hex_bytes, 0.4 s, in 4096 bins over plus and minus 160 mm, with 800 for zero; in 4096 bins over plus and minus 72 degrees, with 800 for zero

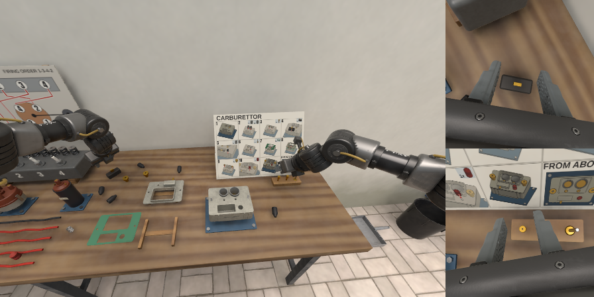R 257 528 510, -17 81 57, 96 0 29, 37. L -540 531 558, -48 81 34, 58 0 82, 50. Base. Camera 1476, 0 63 77, 100 0 0

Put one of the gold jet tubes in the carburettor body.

6FE7E9951800800800AAE8008008008008008008C6800800800
